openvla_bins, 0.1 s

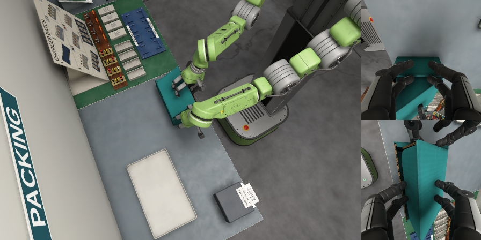R 17 -133 1070, -31 46 83, -87 22 -45, 57, tips 18 -36 146, 18 36 146, -18 37 147, -18 -37 147. L 30 -7 1056, -16 4 99, -92 36 -17, 27, tips 18 22 146, 18 -22 146, -18 -22 145, -18 22 147. Base. Camera 1886, -2 -36 -93

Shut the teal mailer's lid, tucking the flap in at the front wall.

134 126 130 130 132 126 91 128 128 128 128 128 128 128 128 128 128 128 128 128 128 128 128 128 128 55 128 128 128 128 128 128 128 128 128 128 128 128 128 128 128
